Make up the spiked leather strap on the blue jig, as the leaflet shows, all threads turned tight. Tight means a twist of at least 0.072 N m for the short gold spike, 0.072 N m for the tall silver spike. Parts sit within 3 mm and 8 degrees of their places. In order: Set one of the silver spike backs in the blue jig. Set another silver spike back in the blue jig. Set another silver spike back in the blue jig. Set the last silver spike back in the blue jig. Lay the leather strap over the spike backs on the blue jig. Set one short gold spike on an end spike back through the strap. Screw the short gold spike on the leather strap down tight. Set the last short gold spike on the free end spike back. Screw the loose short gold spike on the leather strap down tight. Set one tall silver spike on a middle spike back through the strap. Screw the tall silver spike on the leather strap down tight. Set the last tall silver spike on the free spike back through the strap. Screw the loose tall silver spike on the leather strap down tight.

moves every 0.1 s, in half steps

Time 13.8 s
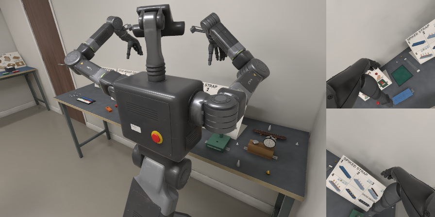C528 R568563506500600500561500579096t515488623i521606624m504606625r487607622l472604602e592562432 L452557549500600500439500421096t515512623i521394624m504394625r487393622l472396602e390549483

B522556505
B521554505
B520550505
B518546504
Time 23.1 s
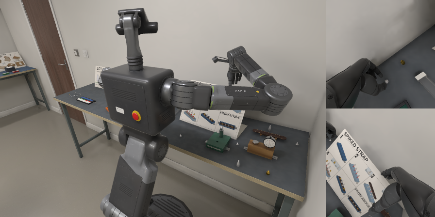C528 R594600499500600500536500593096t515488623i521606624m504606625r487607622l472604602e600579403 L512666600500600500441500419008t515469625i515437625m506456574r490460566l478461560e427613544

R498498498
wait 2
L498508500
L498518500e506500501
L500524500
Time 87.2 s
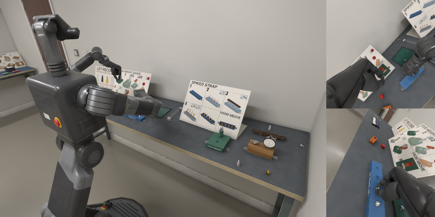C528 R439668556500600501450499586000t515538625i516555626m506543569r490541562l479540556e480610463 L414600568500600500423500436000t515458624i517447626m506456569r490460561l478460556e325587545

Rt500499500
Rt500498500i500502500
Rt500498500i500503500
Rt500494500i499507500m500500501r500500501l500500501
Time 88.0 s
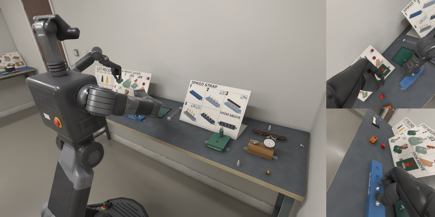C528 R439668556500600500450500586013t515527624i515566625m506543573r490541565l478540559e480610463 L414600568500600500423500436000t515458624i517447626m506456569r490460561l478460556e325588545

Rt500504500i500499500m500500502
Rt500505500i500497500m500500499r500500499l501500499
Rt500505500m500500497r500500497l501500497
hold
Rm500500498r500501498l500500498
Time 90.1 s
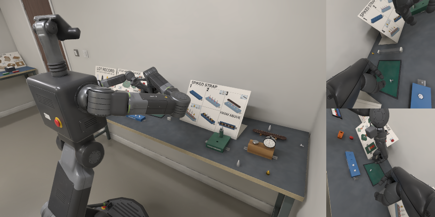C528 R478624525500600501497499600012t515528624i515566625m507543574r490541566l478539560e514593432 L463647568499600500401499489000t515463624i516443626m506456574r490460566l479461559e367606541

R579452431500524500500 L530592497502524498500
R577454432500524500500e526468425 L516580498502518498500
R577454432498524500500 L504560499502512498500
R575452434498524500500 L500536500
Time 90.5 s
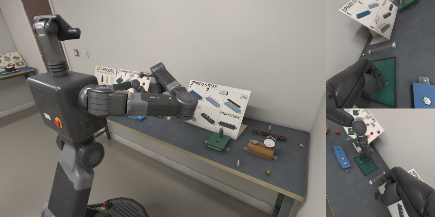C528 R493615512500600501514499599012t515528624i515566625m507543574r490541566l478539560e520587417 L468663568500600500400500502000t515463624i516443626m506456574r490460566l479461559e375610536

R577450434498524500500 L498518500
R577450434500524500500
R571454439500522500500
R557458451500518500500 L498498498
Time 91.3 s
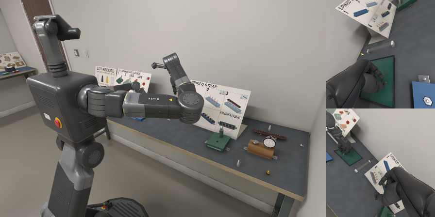C528 R515601495500600500535500594012t515528624i515566625m507543574r490541566l478539560e522580399 L468666568500600500400500503000t515463624i516443626m506456574r490460566l479461559e375611536

hold
hold
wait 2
R494498501
hold
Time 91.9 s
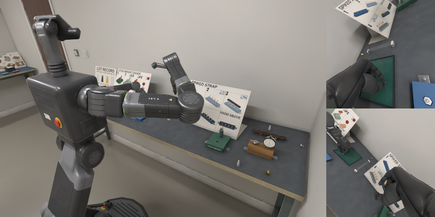C528 R515601495500600500536500593012t515528624i515566625m507543574r490541566l478539560e522580399 L468666568500600501400500503000t515463624i516443626m506456574r490460566l479461559e375611536

R494498501
hold
hold
L498504502498506500500
L499512506498510500500
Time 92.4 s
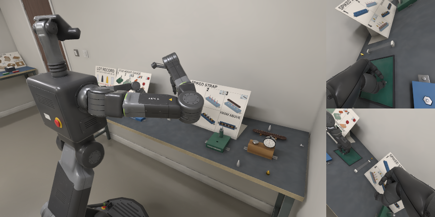C528 R515601495500600500536500593012t515528624i515566625m507543574r490541566l478539560e522580399 L468667569500600500400500504000t515463624i516443626m506456574r490460566l479461559e376611536

L499514504
L496512501500504500500
L496512499
L496514499
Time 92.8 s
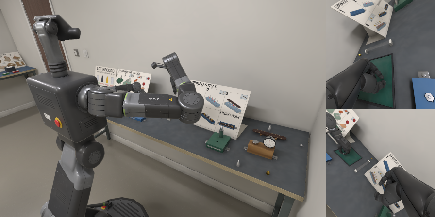C528 R515601495500600500536500593012t515528624i515566625m507543574r490541566l478539560e522580400 L468669569500600500400500508000t515463624i516443626m506456574r490460566l479461559e378611535

L498512498
L498506500
L498502500
hold
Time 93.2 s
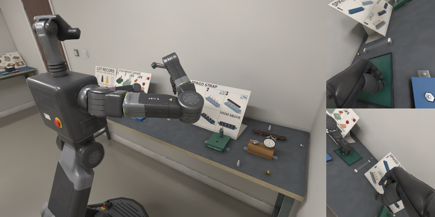C528 R515601495500600500536500593012t515528624i515566625m507543574r490541566l478539560e522580399 L468672569500600500400500508000t515463624i516443626m506456574r490460566l479461559e379612534

hold
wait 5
L498496502
L497496507
L498496509
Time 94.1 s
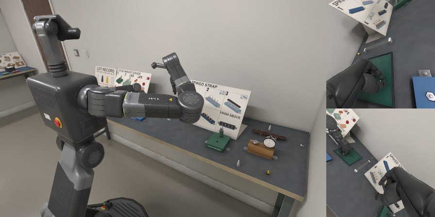C528 R515601495500600500536500593012t515528624i515566625m507543574r490541566l478539560e522580399 L468672570500600500400500508000t515463624i516443626m506456574r490460566l479461559e380611534

L497498507
L499498506
L497498507
L498498509
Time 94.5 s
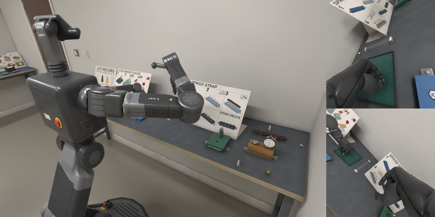C528 R515601495500600500536500593012t515528624i515566625m507543574r490541566l478539560e522580399 L468672572500600500400500508000t515463624i516443626m506456574r490460566l479461559e381611534

L498498509
L500496508
L499496506
L497498507
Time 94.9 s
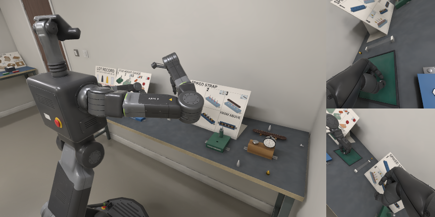C528 R515601495500600500536500593012t515528624i515566625m507543574r490541566l478539560e522580399 L468672573500600499400500508000t515463624i516443626m506456574r490460566l479461559e383609533

L497498505
L497498505
hold
hold
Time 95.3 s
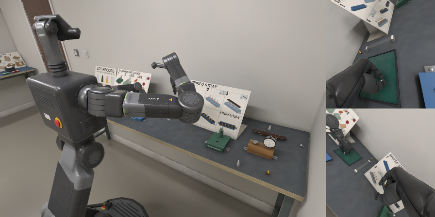C528 R515601495500600500536500593012t515528624i515566625m507543574r490541566l478539560e522580399 L468672574500600499400500508000t515463624i516443626m506456574r490460566l479461559e384609533

hold
hold
hold
hold
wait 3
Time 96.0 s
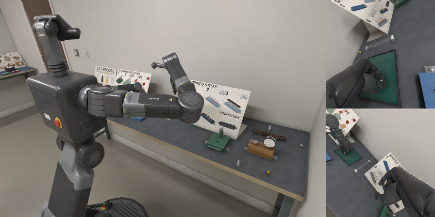C528 R515601495500600500536500593012t515528624i515566625m507543574r490541566l478539560e522580399 L468672574500600500400500508000t515463624i516443626m506456574r490460566l479461559e384609533

L496498501
hold
L496496499
hold
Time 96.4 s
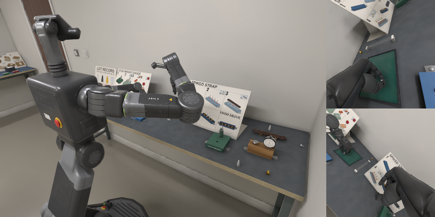C528 R515601495500600500536500593012t515528624i515566625m507543574r490541566l478539560e522580399 L468672574500600500400500508000t515463624i516443626m506456574r490460566l479461559e384609533

hold
hold
Lt500506500i499494500
Lt500507500i499493500
hold
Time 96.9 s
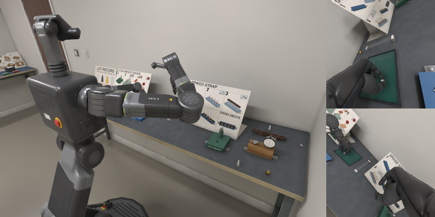C528 R515601495500600500536500593012t515528624i515566625m507543574r490541566l478539560e522580399 L468672574500600500400500508004t515467624i515439625m506456574r490460566l479461559e384609533

hold
Li500499500
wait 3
L498496502
L499496504502500500500
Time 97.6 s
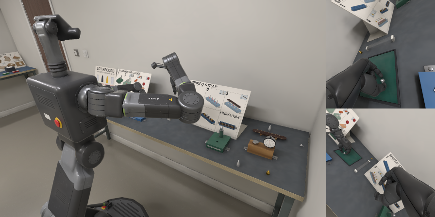C528 R515601495500600500536500593012t515528624i515566625m507543574r490541566l478539560e522580399 L468672575500600500400500508008t515470624i515437625m506456574r490460566l479461559e384609533

L499496504
L498496502
hold
L498496500500500498500
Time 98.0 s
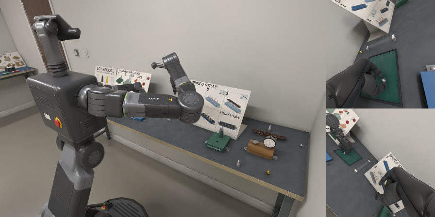C528 R515601495500600500536500593012t515528624i515566625m507543574r490541566l478539560e522580399 L468671575500600500400500508008t515470624i515437625m506456574r490460566l479461559e385608533

hold
hold
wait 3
L497498497t500495500i500505500
hold
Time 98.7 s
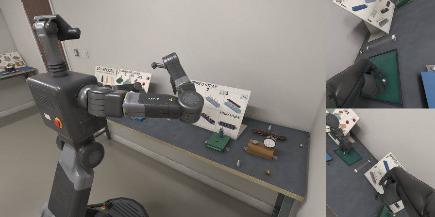C528 R515601495500600500536500593012t515528624i515566625m507543574r490541566l478539560e522580399 L468671575500600500400500508007t515469624i515438626m506456574r490460566l479461559e385608533

Li501505500
Lt500496500i501506500
Lt500496500
Lt500496500i500506500
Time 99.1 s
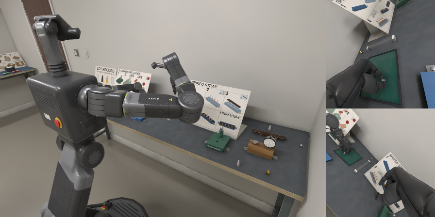C528 R515601495500600500536500593012t515528624i515566625m507543574r490541566l478539560e522580399 L468671575500600500400500508000t515463624i516445626m506456574r490460566l479461559e384608533

Lt500496500
Lt501497499i501505498m500500499r500500499
Li501504498m500500497r500500498l500500498
Lt500497498r500500497
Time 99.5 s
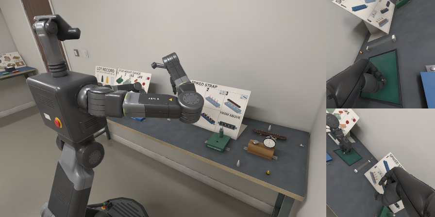C528 R515601495500600500536500593012t515528624i515566625m507543574r490541566l478539560e522580399 L468671575500600500400500508000t515463625i517447626m506456573r490460565l479461559e384608533

Lm500500497l500500498
L498486498
L495468497i500503499m500500498r500499498l501499498
L480448494
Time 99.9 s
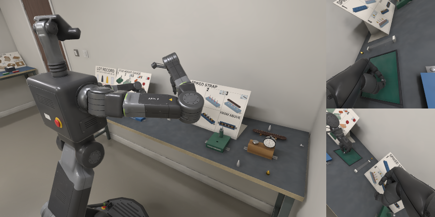C528 R515601495500600500536500593012t515528624i515566625m507543574r490541566l478539560e522580399 L468669575500600500400500508000t515463624i517446625m506456570r490459563l479461557e383608534

L454438486e420500536
L429440475500502500500e393506536
L411454469
L402468464498504500500
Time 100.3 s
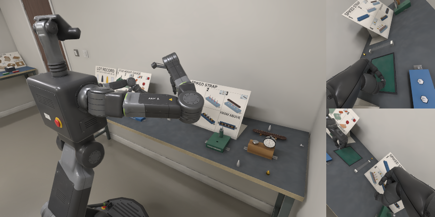C528 R515601495500600500536500593012t515528624i515566625m507543574r490541566l478539560e522580399 L457658571501600501400500509000t515463624i516446625m506456569r490459561l479460555e364609540

L400480465
L402494464
L402510466498502500500
L418526471
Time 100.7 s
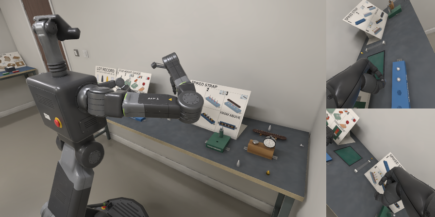C528 R515601495500600500536500593012t515528624i515566625m507543574r490541566l478539560e522580399 L439657564500600501400500510000t515463624i516446625m506456569r490459561l479460555e343612540

L442538480
L471540488
L489532494500502500500
L498518498
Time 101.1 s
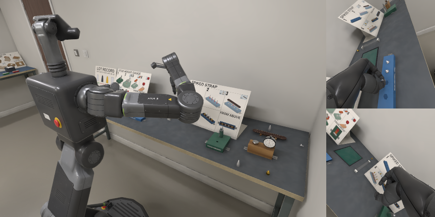C528 R515601495500600500536500593012t515528624i515566625m507543574r490541566l478539560e522580400 L431664561500600500401500511000t515463624i516446625m506456569r490459561l479460555e335614537

R498498498 L500506498
hold
hold
hold
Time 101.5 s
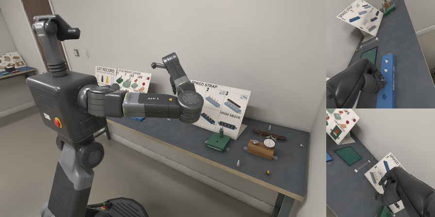C528 R515601495500600500536500593012t515528624i515566625m507543574r490541566l478539560e522580400 L431665561500600501401500511000t515463624i516446625m506456569r490459561l479460555e336614537

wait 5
L500498500
L502498500
hold
hold
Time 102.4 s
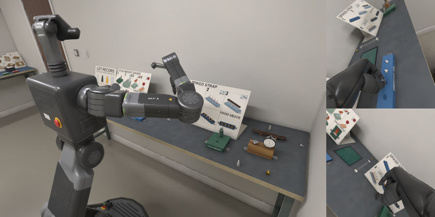C528 R515601495500600500536500593012t515528624i515566625m507543574r490541566l478539560e522580400 L431665561500600501401500511000t515463624i516446625m506456569r490459561l479460555e336614537

L498498498
hold
L496500499
L494504501
L494506501498500500500
L496506501
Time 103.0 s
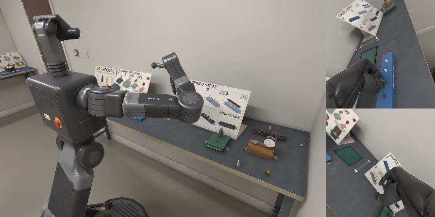C528 R515601495500600500536500593012t515528624i515566625m507543574r490541566l478539560e522580400 L431666562500600500401500511000t515463624i516446625m506456569r490459561l479460555e336615537

L498506498
L500506498
L500506498
hold
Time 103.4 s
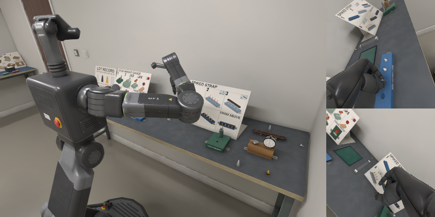C528 R515601495500600500536500593012t515528624i515566625m507543574r490541566l478539560e522580400 L431668562500600500401500511000t515463624i516446625m506456569r490459561l479460555e336615537

L498502498
hold
hold
hold
Lt501499500i500501500
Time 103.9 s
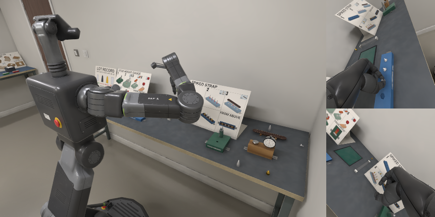C528 R515601495500600500536500593012t515528624i515566625m507543574r490541566l478539560e522580400 L431668562500600500401500511000t515463624i516447625m506456569r490459561l479460555e336615537

Lt500501500i500501500
Li500499500
Lt500502500i500498500
Lt500502500i500497500
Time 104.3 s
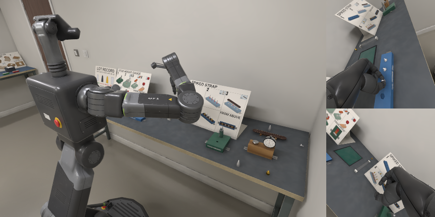C528 R515601495500600500536500593012t515528624i515566625m507543574r490541566l478539560e522580400 L431668562500600500401500511000t515464624i516446625m506456569r490459561l479460555e336615537

Lt500503500i499496500
Lt500505500i498490500m500500502r500500502l500500502
Li498489500
Lt501504500i499489500m500500502r500501503
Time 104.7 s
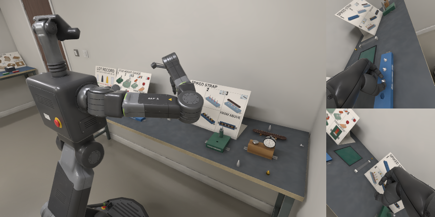C528 R515601495500600500536500593012t515528624i515566625m507543574r490541566l478539560e522580400 L431668562500600500401500511006t515469624i515439625m507456571r491459563l479460557e336615537

Lt501503500i499493500m500500502r499500502l500500502
Lm500500502
Lt500500501i500497500m500500503r500500502l500501502
Lt500496500i501502500m499500500r500501500l500501500
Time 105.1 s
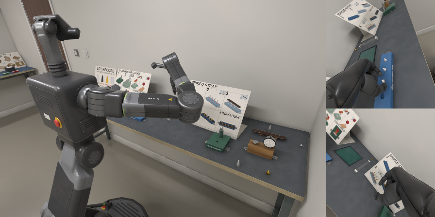C528 R515601495500600500536500593012t515528624i515566625m507543574r490541566l478539560e522580400 L431668562500600500401500511012t515471624i515432625m507456574r490459566l479460559e336615536

Lm500500498r500500498l500500498
Li500503500m500500497r500500497
Li500502500m500500497l501500498
Lr500499498
L498486498
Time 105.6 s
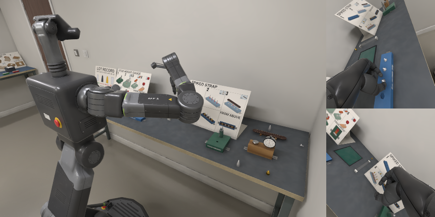C528 R515601495500600500536500593012t515528624i515566625m507543574r490541566l478539560e522580400 L431668562500600500401500511007t515468624i516435625m506456570r490459563l479460557e336615537

L498466498500496500500t500502500m500500502r500500501l500500501
L496436501502486500500t499504500i499499500m500501503r500500502l500500502
L494408501500474500500t499505500m500501504e477464517
L488390503500464500500m500500502r500500502l500500502
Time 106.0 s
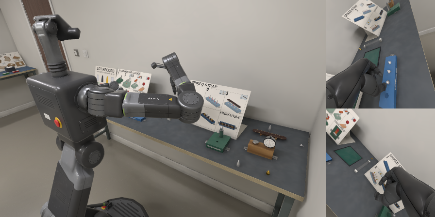C528 R515601495500600500536500593012t515528624i515566625m507543574r490541566l478539560e522580400 L430658562500600500400500503010t515471624i515435625m506457573r490459564l479461558e333612538

L480384504500462500500m500499502
L475386508500460500500m500499501
L470386511500460500500r500501501
L466390512498460500500
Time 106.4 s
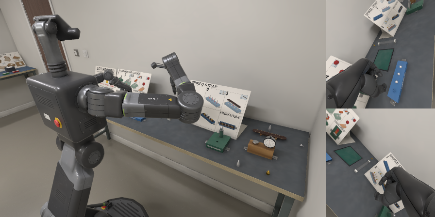C528 R515601495500600500536500593012t515528624i515566625m507543574r490541566l478539560e522580400 L426636563500600500403500476012t515472624i515434625m506456574r490459565l478461559e328603541

L462392513498462500500
L460394515500462500500
L458392515500460500500
L462400513500464500500
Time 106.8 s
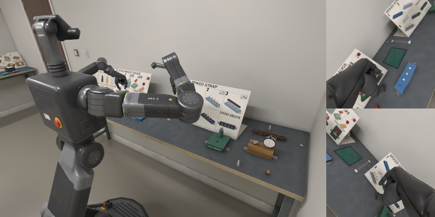C528 R515601495500600500536500593012t515528624i515566625m507543574r490541566l478539560e522580400 L418615566500600500413500451012t515472624i515434625m506456574r490460566l479461559e325595543

L467416509500470500500
L477438507500478500500
L486460503500486500500
L494478501
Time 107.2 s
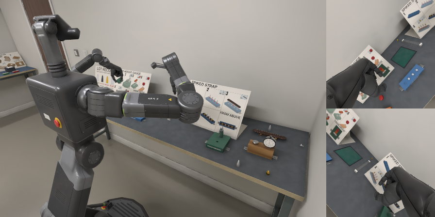C528 R515601495500600500536500593012t515528624i515566625m507543574r490541566l478539560e522580400 L414602568501600500422501437012t515472624i515434625m506456574r490460566l479461559e325590545

L498490498500498502500
hold
hold
hold
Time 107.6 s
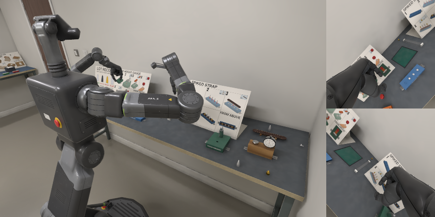C528 R515601495500600500536500593012t515528624i515566625m507543574r490541566l478539560e522580400 L413601568500600500423500437012t515472624i515434625m506456574r490460566l479461559e325589545

B501498500
B504491500
B508481500
L507498496500500500500 B513471500
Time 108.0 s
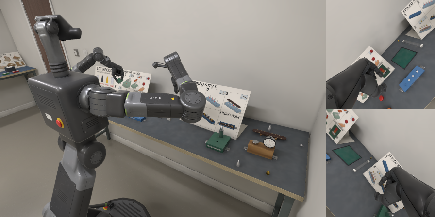C528 R519601494501600500536500593012t515528624i515566625m507543574r490541566l478539560e526580399 L417601567500600500423500437012t515472624i515434625m506456574r490460566l479461559e329589544

B517462500
L509498496 B521454500
R506500499500500502500 B523447499
R500498500 B525442499
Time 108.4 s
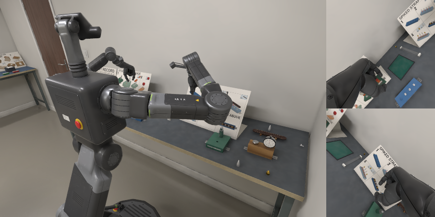C528 R542601489500600500536500593012t515528624i515566625m507543574r490541566l478539560e546580394 L441601562500600500422500437012t515472624i515434625m506456574r490460566l479461559e350589540

B527439500
B528438500
B527438500
B526440499
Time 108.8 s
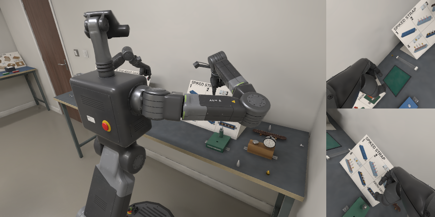C528 R571601483500600500536500593012t515528624i515566625m507543574r490541566l478539560e574580388 L470601556500600500422500437012t515472624i515434625m506456574r490460566l479461559e377589534

B525443500
B523448500
B520456500
B517463499
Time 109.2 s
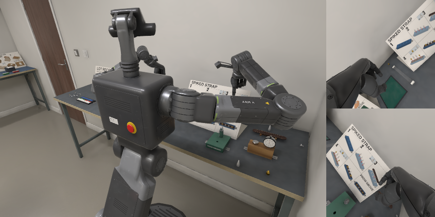C528 R594601478500600500536500593012t515528624i515566625m507543574r490541566l478539560e597580383 L493601551500600500422500437012t515472624i515434625m506456574r490460566l479461559e401589529

B513471500
B508481500
B503492500
hold
